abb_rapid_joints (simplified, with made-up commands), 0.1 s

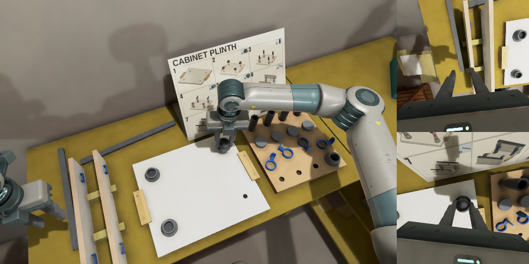R joints 89 30 -86 98 -90 94 -93, 619 -127 61, 0 -1 -100, -34 -94 1, 37. L joints 131 63 -124 108 107 -88 39, 532 423 169, 0 0 -100, 0 -100 0, 44. Torso joints 609. Base. Camera 245 114 817, 50 -19 -84, -37 -93 -1
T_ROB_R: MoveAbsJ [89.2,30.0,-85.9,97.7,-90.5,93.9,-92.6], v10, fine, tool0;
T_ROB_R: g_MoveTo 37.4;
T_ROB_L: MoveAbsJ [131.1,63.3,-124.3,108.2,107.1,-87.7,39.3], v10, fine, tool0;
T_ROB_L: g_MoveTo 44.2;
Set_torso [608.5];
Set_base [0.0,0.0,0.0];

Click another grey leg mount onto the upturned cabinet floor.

T_ROB_R: MoveAbsJ [87.8,29.2,-86.5,97.6,-91.8,92.6,-91.9], v100, fine, tool0;
T_ROB_R: g_MoveTo 27.4;
T_ROB_L: MoveAbsJ [131.1,63.3,-124.3,108.2,107.1,-87.8,39.3], v10, fine, tool0;
